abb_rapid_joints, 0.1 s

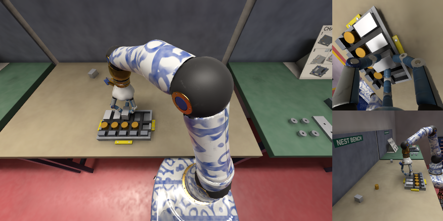R joints -46 17 -3 95 12 67 98, 358 344 937, -11 14 -98, 50 -85 -18, 31, tips 0 -25 146, 19 10 145, -22 12 146. Torso joints 402. Base. Head 0 55. Camera 12 151 1416, 57 0 -82, 0 -100 0
MoveAbsJ [-45.5,17.4,-2.6,94.8,12.0,67.2,98.1], vmax, fine, tool0;
g_MoveTo 31.4;
Set_thumb [0.0,-25.1,145.6];
Set_index [18.7,10.3,144.7];
Set_middle [-21.6,11.9,145.7];
Set_torso [402.4];
Set_base [0.0,0.0,0.0];
Set_head [0.0,55.1];

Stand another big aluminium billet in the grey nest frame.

MoveAbsJ [-45.2,17.2,-2.5,95.2,12.4,66.8,97.3], vmax, fine, tool0;
g_MoveTo 16.4;
Set_thumb [0.0,-15.1,141.6];
Set_index [13.4,6.7,142.5];
Set_middle [-11.4,1.2,139.8];
Set_base [0.0,-0.2,0.0];
Set_head [-0.1,55.0];
